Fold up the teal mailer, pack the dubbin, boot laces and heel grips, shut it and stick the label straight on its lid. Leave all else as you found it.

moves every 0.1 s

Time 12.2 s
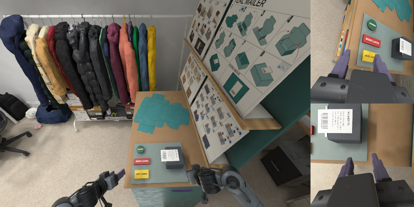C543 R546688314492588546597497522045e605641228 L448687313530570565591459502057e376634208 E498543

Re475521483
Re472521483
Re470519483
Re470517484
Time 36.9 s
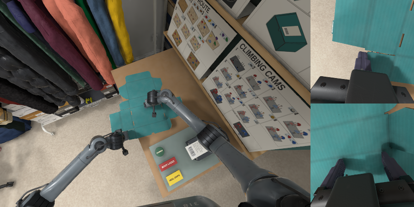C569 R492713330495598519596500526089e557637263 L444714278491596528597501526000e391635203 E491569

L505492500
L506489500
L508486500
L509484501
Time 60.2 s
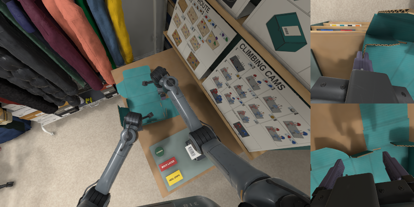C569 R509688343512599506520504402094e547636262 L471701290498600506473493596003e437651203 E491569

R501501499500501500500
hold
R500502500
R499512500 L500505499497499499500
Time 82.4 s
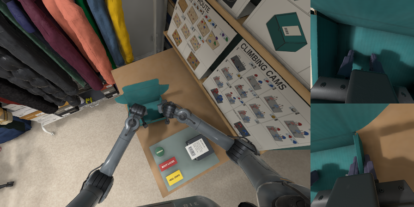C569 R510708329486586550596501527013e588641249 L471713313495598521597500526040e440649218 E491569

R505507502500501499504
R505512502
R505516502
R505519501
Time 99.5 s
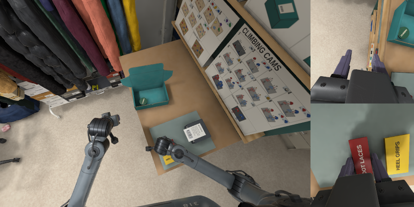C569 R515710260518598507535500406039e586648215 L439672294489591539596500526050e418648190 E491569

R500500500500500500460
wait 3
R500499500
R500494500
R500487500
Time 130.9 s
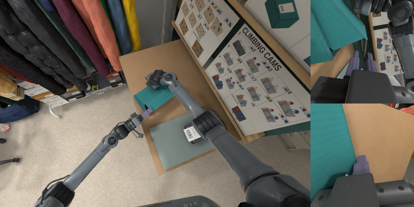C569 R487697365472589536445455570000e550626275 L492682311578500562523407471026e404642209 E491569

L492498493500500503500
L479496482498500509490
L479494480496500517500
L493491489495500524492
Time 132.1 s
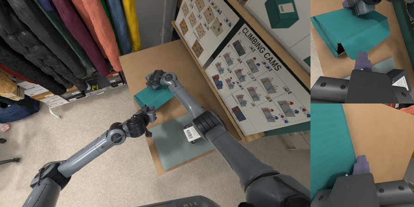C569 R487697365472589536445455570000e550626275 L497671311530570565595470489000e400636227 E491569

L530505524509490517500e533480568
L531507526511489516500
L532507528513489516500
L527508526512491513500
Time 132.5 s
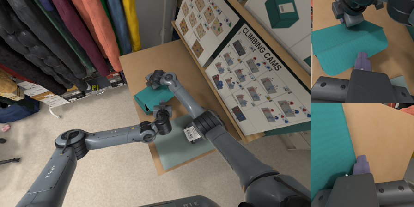C569 R487697365472589536445455570000e550626275 L510674322502561579600494501000e420624257 E491569

L516512519508494508500
L506512510503497505500
L502506504501499502500
hold
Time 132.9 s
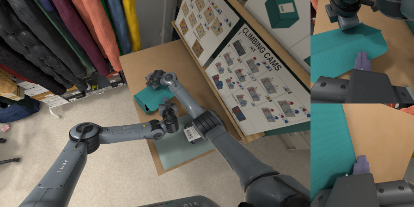C569 R487697365472589536445455570000e550626275 L513678326495557582600500506000e432621263 E491569

hold
L498509502
L496517505
L493518508
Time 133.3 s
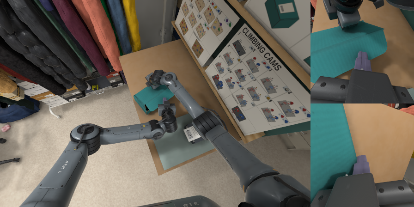C569 R487697365472589536445455570000e550626275 L512682328495557582600500505000e433622262 E491569

L490516512
L488512514
R500500500501500500500 L488507514
R501500499504500502500 L488505514
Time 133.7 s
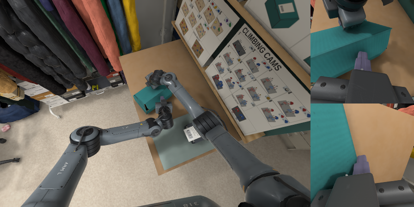C569 R486697366471588537446453569000e550626275 L508686333496557582600500505000e432624260 E491569

R502500498507500505500 L488507513
R503501498509500507500 L493509507
R502501498509500508500e516518481 L498511500
R503502497510500508500 L501511497
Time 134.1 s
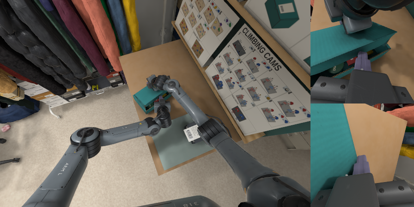C569 R486696366462578549452438562000e557633269 L507690334496557582600500505000e432625259 E491569

R502501497510500508500 L503509495
R502502498510500508500 L507503490
R502502498510499508500 L510496483
R502503498511500509500 L503484471500499500500
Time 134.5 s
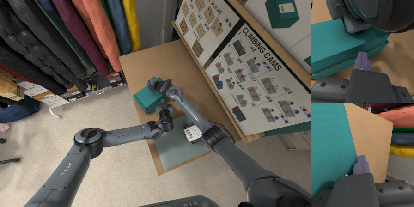C569 R486695366454567558458426553000e562637263 L510691330495557582600500505000e434626258 E491569

R502501499511500509500 L491477460498500500500
R501501498511500509500 L472479461496500500500e461483506
R501501499511500509500 L458484467494500500500e451484499
R501501499510500508500 L452486470493500500500
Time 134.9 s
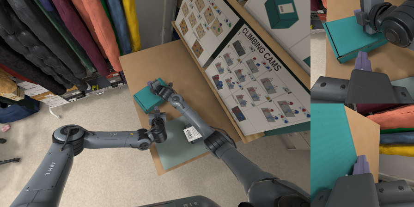C569 R486695366446549568470413538000e565641257 L497682312496563578600500505000e419620260 E491569

R501501499508500506500 L452487470493499500500
R501501499505500503500 L452487470493499500500
R502499499501501501500 L455488473494500499500
R507487500492506500500 L472493483496500500500
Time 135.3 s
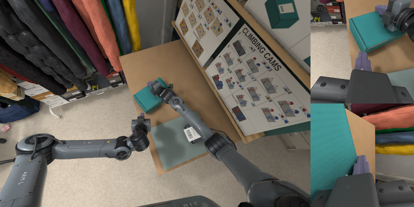C569 R487694365445545571474411536000e565642255 L477677300496570571600500505000e396615252 E491569

R513474502484511499500 L491498494
R519471504480515499500
R521476502478518500500
R520479500478519501500 L499500500
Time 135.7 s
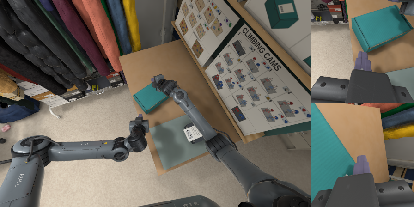C569 R495683366461565565486426566000e566642255 L476677299496571571600500506000e394615250 E491569

R521480501478519502500
R521480501478519502500e475496507
R519480500480517501500e472495508
R511488499487511500500
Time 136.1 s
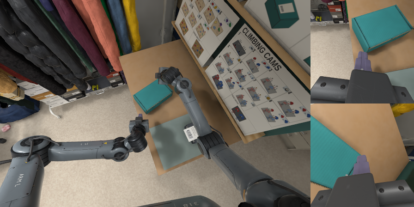C569 R503674366474582551508449586000e557641257 L476676299496571571600500506000e394615250 E491569

hold
hold
hold
hold
hold
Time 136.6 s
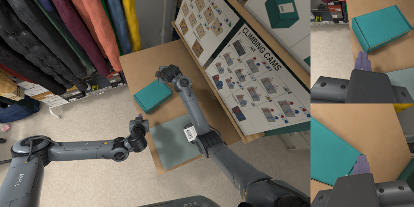C569 R504674366476583550509451586000e555640258 L476676299496571571600500506000e394615250 E491569

L518499473497507486510
L536496446493514472516e471516449
L541494434491517468500e468511444
L542492440491517468522e474501459
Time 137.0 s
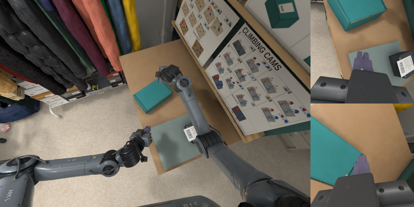C569 R504674366476583550509451586000e555640258 L490675278536571560592463489010e385619234 E491569

L544497455488516470500e485494484
L544503469484516474509e496493504
L545510487478518477500e510494524
L547518501472519480504e526498541
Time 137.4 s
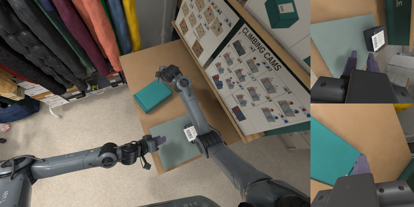C569 R504674366476583550509451586000e555640258 L510678267573563528568428484030e383618234 E491569

L547521512469520483500e541503548
L545521516470520485500e552507546
L540518516472518487504e558508539
L534514513476515489500e558506532
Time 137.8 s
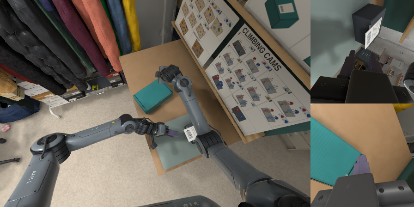C569 R504674366476583550509450586000e555640258 L529686274586547482549413503035e404621253 E491569

L530511512479512490500e560502528
L525510511483510491500e559500523
L515505507490506495500e538499512
Le513500504
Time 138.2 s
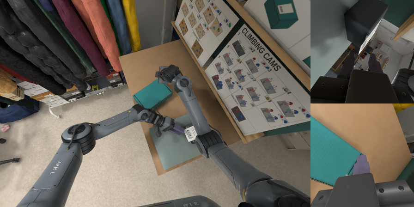C569 R504674366476583550509450586000e555640258 L537689277587533463541410516035e427621262 E491569

hold
hold
L511504496
L520508492501500500489
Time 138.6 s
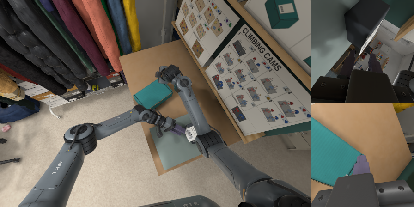C569 R504674366476583550509451586000e555640258 L539690277587533463541410516035e428622261 E491569

L523509490501500500500
L518507494
L509504496
hold
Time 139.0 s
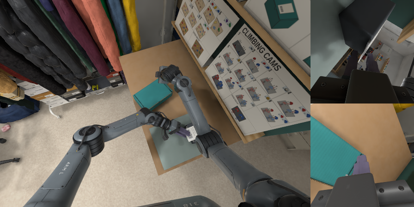C569 R504674366476583550509451586000e555640258 L546693273587533463541410515024e435624260 E491569

hold
L500500500500499500477
hold
hold
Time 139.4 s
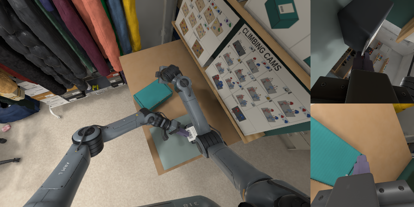C569 R504674366476583550509450586000e555640258 L546692273587532463540409515005e434624260 E491569

hold
hold
L500506500
hold
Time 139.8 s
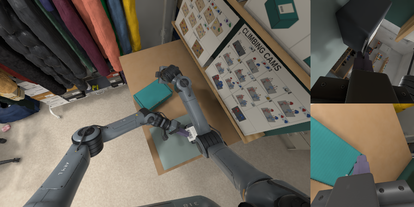C569 R504674366476583550509451586000e555640258 L546692273588531463539409515004e434624260 E491569

hold
hold
L498504499
L496501499
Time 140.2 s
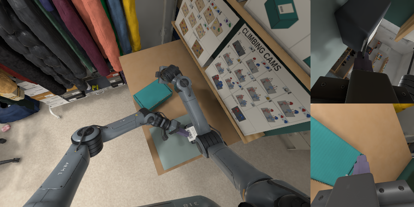C569 R504674366476583550509450586000e555640258 L546691273588531464538409514002e433624260 E491569

L494497498
L491493497
L490484497
L497476500500500501500
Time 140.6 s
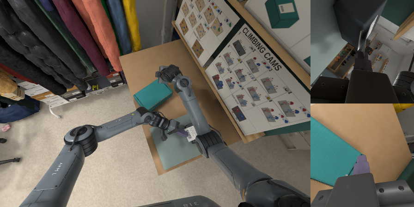C569 R504674366476583550509451586000e555640258 L544686273587533464541410515000e428623260 E491569

L502472500
L504472501e492490507
L508471503
L509473504
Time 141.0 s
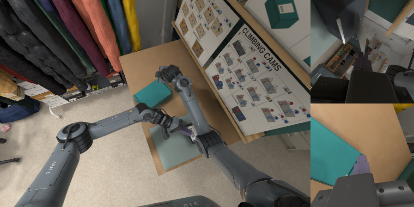C569 R504674366476583550509450586000e555640258 L546673273587534464541410515000e424620262 E491569

L506483502
hold
hold
hold
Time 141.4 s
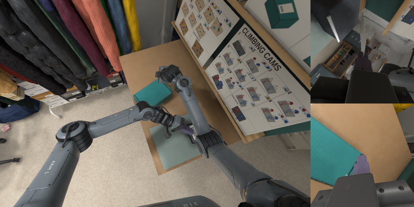C569 R504674366476583550509451586000e555640258 L547670274587534464541410515000e424618263 E491569

L493499512500487500500
L485497525501473500500
L478498529501467500500e458521463
L478497531500467499500e466519463
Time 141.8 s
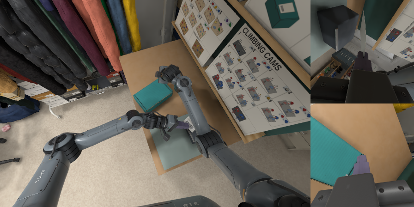C569 R504674366476583550509451586000e555640258 L541669284594534499533410529000e412624253 E491569

L478497533500467499500e475518462
L476498534501466499500e484518463
L474500536501466499500e491518466
L472503538500467499500e500518470
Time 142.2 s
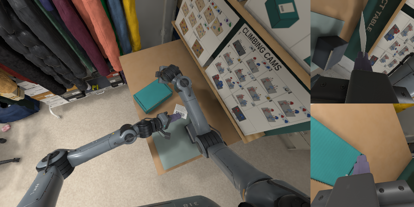C569 R504674366476583550509451586000e555640258 L532669297586533539517410539000e404632238 E491569

L470505542500467500500e508518475
L467508545501466500500e516518480
L466510546501466500500e525518484
L465510545500466500500e533517489
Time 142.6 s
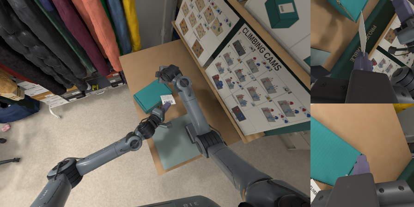C569 R504674366476583550509451586000e555640258 L516672319553533579493409542000e410640229 E491569

L465510545500466500500e540516495
L467509540500469500500e543513501
L479505524500480500500e529507502
L492502508
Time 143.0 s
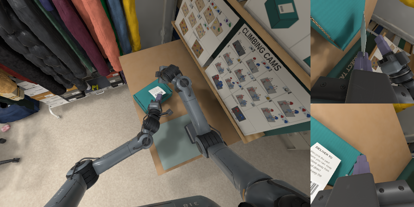C569 R504674366476583550509450586000e555640258 L505675332522533592479410537000e424644229 E491569

hold
hold
hold
hold
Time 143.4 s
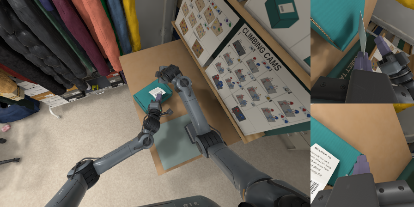C569 R504674366476583550509451586000e555640258 L505675332522533592479410537000e425644229 E491569

R503498499488497503500 L495515506500493501500
R505497498477494505500 L490530511500488500500
R503495497473492506500 L493531509501491500500
R501496494472492506500 L496528503e516501501
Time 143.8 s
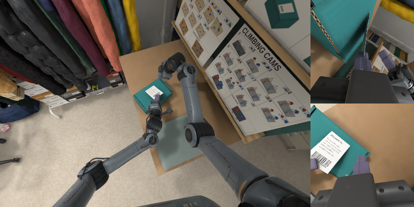C569 R506673365466592519504481598000e542631267 L502687335510532594475409534000e434646228 E491569

R499495492472494506500 L499523500500499500500e510500502
R498494493473497506500 L500517501e508500501
R492499493479507504500 L500510499
R486506493486518500500
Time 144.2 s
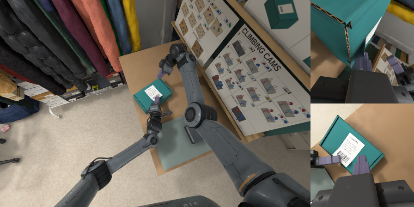C569 R503672362458590489508516598000e540615281 L502693336510532594475409533000e437646228 E491569

R480513492494524497500 L499501499
R481514495501527494500
R480515495504528493500
R480514495505527493500
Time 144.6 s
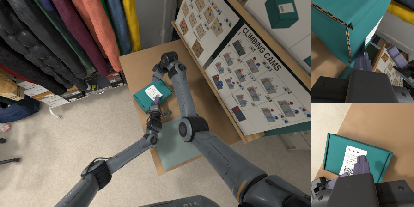C569 R496678360463593502543515589000e535625271 L502693336510532594475409534000e438646228 E491569

R480514495506527493500
R482517495505527493500
R484526494504524494500
R488533495504520495500
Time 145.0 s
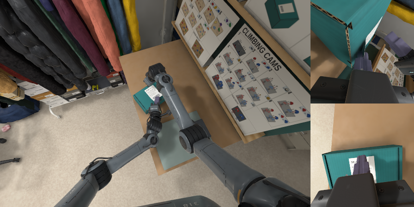C569 R487688357480595522578502563000e536632263 L502693336510532594475409534000e438646228 E491569

R494531496502511498500
R499522498501503500500
R501511500
hold
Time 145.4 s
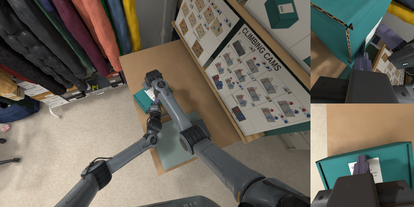C569 R486695356482595525582500558000e536633262 L502693336510532594475409534000e438646228 E491569

hold
L501498500500500500526
L501496500
L501495500
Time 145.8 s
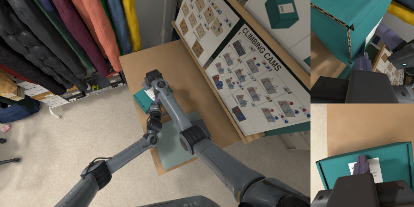C569 R486695357482595525582500558000e536633262 L502693336510532594474410534000e437646228 E491569

L501495497
L500493489
R501505499 L499492476
R501501499 L497487461e480505481
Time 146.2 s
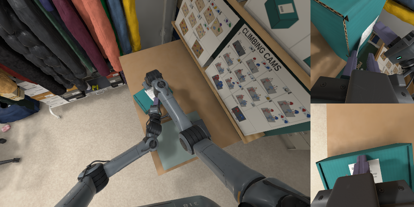C569 R486695357482595525582500558000e536633262 L501689329510532594474409534026e434647225 E491569

R502498499 L493477457e476504479
R505496495 L491469456e475503478
R508497491 L490464460e477501480
R507504491 L487459467e480499484
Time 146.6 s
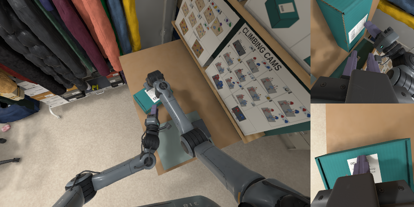C569 R488694354482595525582500558000e538635259 L497674311510533594474410534026e423648216 E491569

R503509495 L486458475e484498488
R500507499 L491473486e491499493
R500505499 L496491496
R500501499
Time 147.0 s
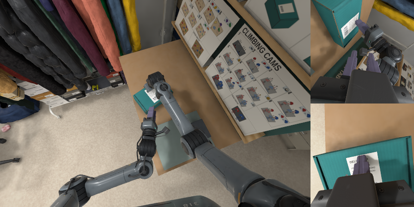C569 R489695353482595525582500558000e538636258 L494665306510533594475410534026e418647213 E491569

R500497499
R505495494
R509497489
R508506489
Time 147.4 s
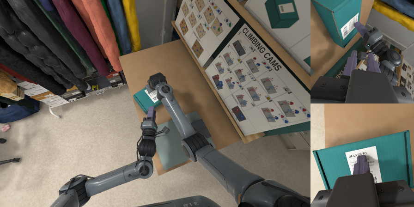C569 R491694350482595525582500558000e540638255 L494665306510532594474409534026e418647213 E491569

R503510495
R501506499
L500500500
R500501500
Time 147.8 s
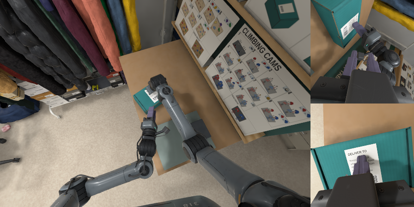C569 R491695349482595525581500558000e540639254 L494665306510532594475409534026e419647213 E491569

R501497500
R505495494
R509497489
R508506489
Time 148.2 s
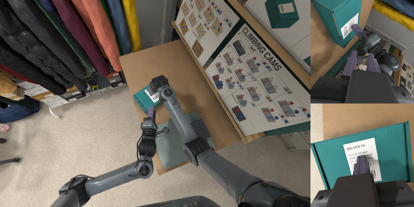C569 R494694346482595525582500558000e542641251 L494665306510532594474409534026e419647213 E491569

R504510495
R501507499
R500505499
R500501500
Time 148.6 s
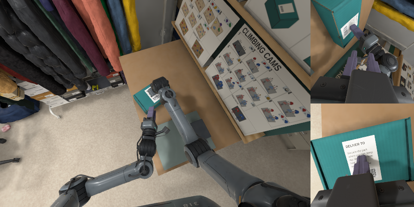C569 R494695346482595525581500558000e543642249 L494665306510532594474409534026e419647213 E491569

R500496500
R505495494
R509497489
R508506489
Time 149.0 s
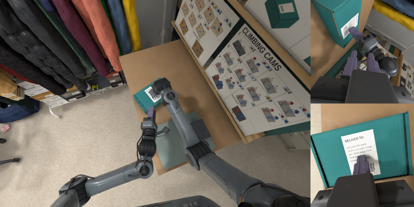C569 R497694342482595525581500558000e544643247 L494665306510532594474409534026e419647213 E491569

R504510495
R501507499
hold
R500501501
R501496500
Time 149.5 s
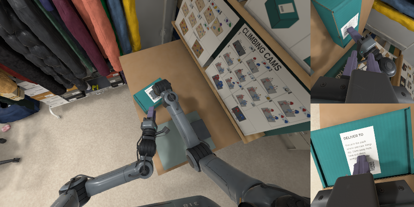C569 R497695342482595525581500558000e544644245 L494665306510532594475409534026e419647213 E491569

R505495495
R508498490
R507505490
R503509495
